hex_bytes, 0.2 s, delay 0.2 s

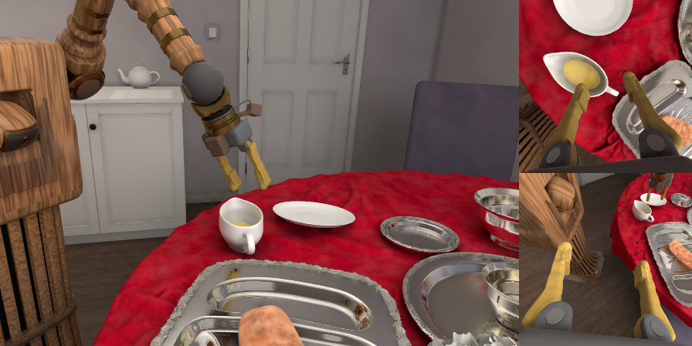R -441 79 387, 29 58 76, 86 19 -47, 100. L -14 274 731, 40 91 13, 80 -27 -53, 57. Camera 438, 1 33 94, 100 -3 0

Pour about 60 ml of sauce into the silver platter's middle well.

80080080080080080000076A82D85C9268656AA8DE
